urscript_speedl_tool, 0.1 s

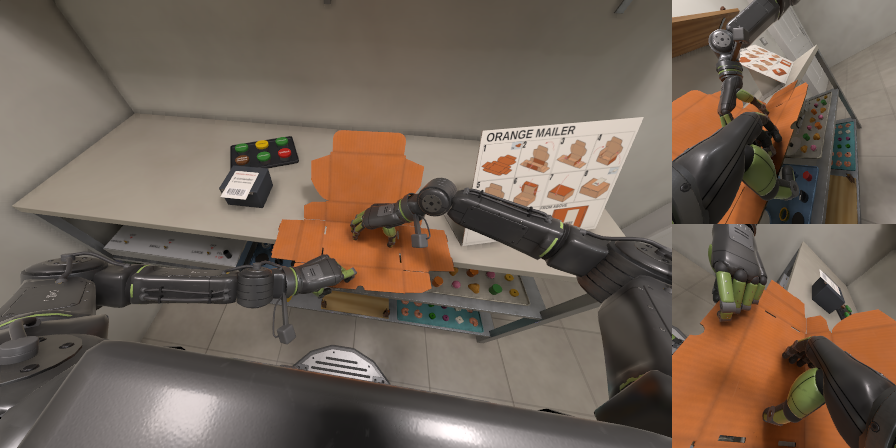R 103 532 340, -1 100 2, -96 -1 29, 82, tips 15 -3 124, 21 95 126, 4 93 125, -13 95 122, -28 96 107. L 8 558 215, 35 92 15, -84 38 -39, 24, tips 16 -19 106, 17 -74 108, 6 -43 74, -10 -40 66, -22 -39 60. Base. Head 8 54. Camera 1409, 0 80 59, 100 0 0

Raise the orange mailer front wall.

speedl(in_tool([0.004, 0.000, 0.002, 0.00, 0.00, 0.00]), a=5) # right
rq_move(47) # right
set_thumb([-0.004, 0.011, 0.001]) # right
set_index([0.000, 0.000, 0.000]) # right
set_middle([0.001, 0.011, 0.002]) # right
set_ring([0.000, 0.000, 0.000]) # right
set_little([0.000, 0.000, 0.000]) # right
speedl(in_tool([-0.019, -0.042, -0.078, -0.01, -0.04, -0.05]), a=5) # left
rq_move(191) # left
set_thumb([0.000, 0.000, 0.000]) # left
set_index([0.000, 0.000, 0.000]) # left
set_middle([0.000, 0.000, 0.000]) # left
set_ring([0.000, 0.000, 0.000]) # left
set_little([0.000, 0.000, 0.000]) # left
set_base([0.000, 0.000, 0.00])
set_head([0.00, 0.00])
